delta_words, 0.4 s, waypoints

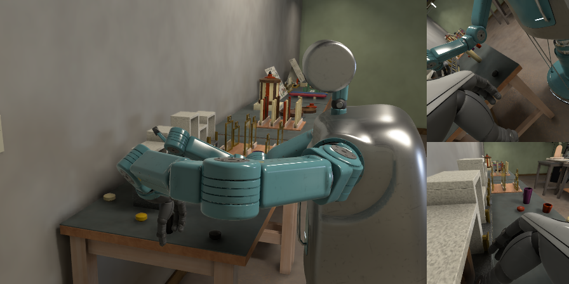R -150 486 1534, -52 75 41, 66 4 75, 51, tips 20 -12 123, 21 54 125, 4 52 124. L -94 469 973, 0 100 1, -39 1 -92, 61, tips 15 -8 124, 21 -85 125, 4 -84 125. Base. Camera 612, 0 25 97, 100 -1 0

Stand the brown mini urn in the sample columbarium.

R left 36 down 18 away 13 ccw 1 tipright 3 close 1t500500500i500500500m500499500 L right 0 close 1t500500500i500500500m500500500 B500500500
